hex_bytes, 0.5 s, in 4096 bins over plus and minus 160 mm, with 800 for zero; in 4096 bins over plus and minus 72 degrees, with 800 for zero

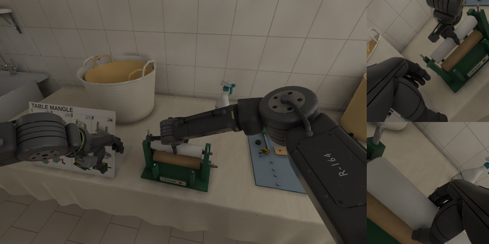R -26 503 451, 1 100 0, 19 -1 98, 40, tips 12 12 105, 17 65 105, 3 65 105, -10 65 102, -24 64 92. L -206 380 294, 0 100 0, -33 0 -94, 61, tips 13 -2 104, 18 -76 106, 4 -76 106, -10 -77 103, -23 -78 91. Base. Camera 660, 0 63 77, 100 0 0

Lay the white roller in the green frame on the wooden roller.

8017FB913800800800AF28008008008008008008008008008008008008008008008008008008008008003DD800800800800800800800800800800800800800800800800800800
